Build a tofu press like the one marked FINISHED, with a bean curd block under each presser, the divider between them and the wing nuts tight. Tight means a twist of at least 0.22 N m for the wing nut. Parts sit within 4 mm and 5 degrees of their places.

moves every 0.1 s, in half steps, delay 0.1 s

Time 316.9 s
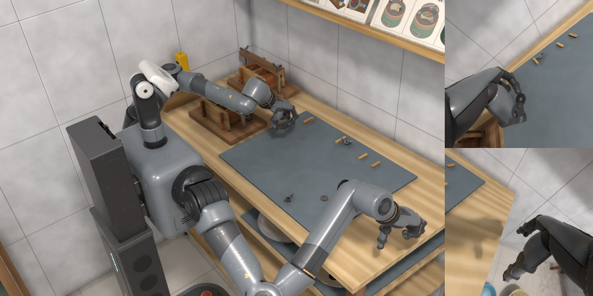C537 R585762480499600501593501536090t516492623i528597626m506601625r487541567e495758434 L523760623499600500419499441009t517472608i525438609m506456565r487459558e427718653

L421450589498498504500
L423450589498498504500
L423448588498498504500e397448488
L424450586498498504500e401446479
L431460580498498504500
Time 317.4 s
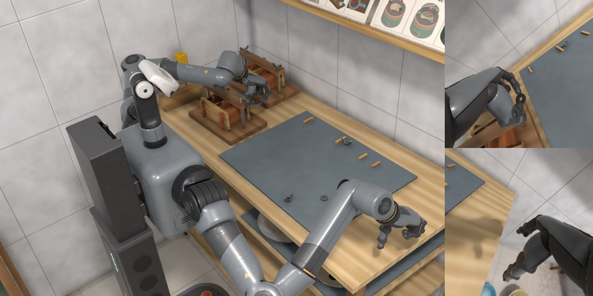C537 R585762480499600501593501536090t516492623i528597626m506601625r487541567e495758434 L502746646497600499420496440009t517472608i525438609m506456565r487459558e397706654

L438474572
L455494553
L471510534501500503500
L487518516
L495518507
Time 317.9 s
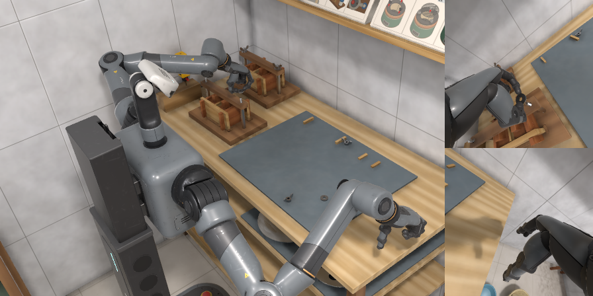C537 R585762480499600501593501536090t516492623i528597626m506601625r487541567e494757434 L488743661494600498421495439009t517472608i525438609m506456565r487459558e380698648

L499512502
hold
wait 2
L501502498
L501504498
L498508499498498499500
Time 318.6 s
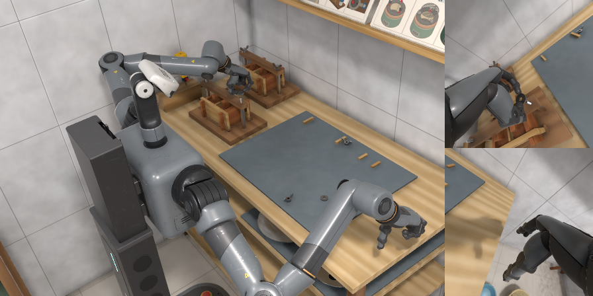C537 R585762480499600501593501536090t516492623i528597626m506601625r487541567e494757434 L488745661494600499421494439009t517472608i525438609m506456565r487459558e380699648

L498512499
L498512499
L499512497
L500510500
L500506500499500502500
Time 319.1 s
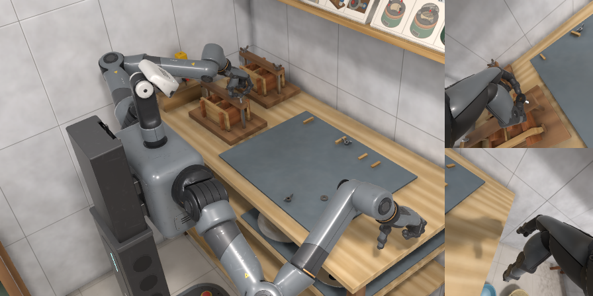C537 R585762480499600501593501536090t516492623i528597626m506601625r487541567e494757434 L488748661495600498421494439009t517472608i525438609m506456565r487459558e379699648

hold
hold
L500500500
Lt501497498r500499500
hold
hold
